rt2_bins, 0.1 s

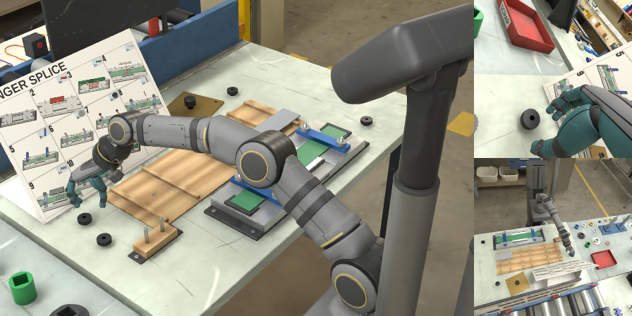R 675 106 39, -1 0 -100, 86 51 -1, 41, tips 13 12 105, 20 66 105, 5 66 106. Base. Camera -304 761 953, 53 -62 -58, -77 -64 -2

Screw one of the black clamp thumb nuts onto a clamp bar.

0 128 128 128 128 128 128 125 128 128 128 128 128 128 128 128 128 128 128 128
